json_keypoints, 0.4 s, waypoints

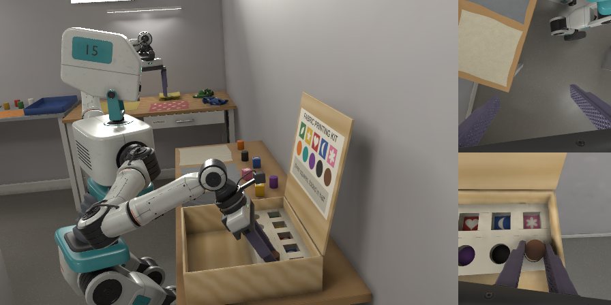R 171 -707 81, 39 -31 -87, -61 -79 1, 33. L 363 380 308, -1 0 -100, -100 0 1, 128. Base. Camera -351 -1337 642, 52 79 -33, 82 -56 -5
{"right": {"points": [123.6, -669.9, 185.0, 186.8, -686.0, 80.9, 154.6, -728.1, 81.3]}, "left": {"points": [363.6, 380.6, 428.1, 288.8, 380.0, 308.6, 436.8, 380.4, 307.6]}, "base": [0.0, 0.0, 0.000]}

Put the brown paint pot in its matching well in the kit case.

{"right": {"points": [123.3, -670.6, 184.9, 191.3, -679.7, 80.7, 150.2, -734.4, 81.1]}, "left": {"points": [363.2, 380.5, 428.1, 288.8, 381.1, 308.3, 436.8, 379.4, 307.8]}}
